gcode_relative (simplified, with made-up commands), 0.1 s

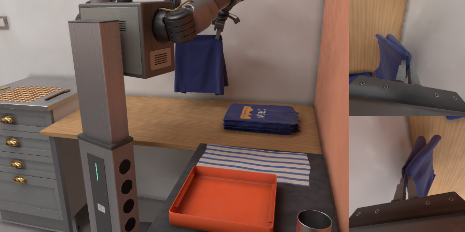R 702 -14 412, 36 40 -84, -81 -31 -49, 7. L 622 190 409, 46 18 -87, 81 31 49, 7. Base. Camera -926 -1046 628, 72 61 -33, 63 -77 -4

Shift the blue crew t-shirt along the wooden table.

T1 G91 G1 X0.4 Y0.0 Z1.2 A0.0 B0.0 C0.0 S7.4
T2 G91 G1 X0.0 Y-0.1 Z1.2 A0.0 B0.0 C0.0 S7.7
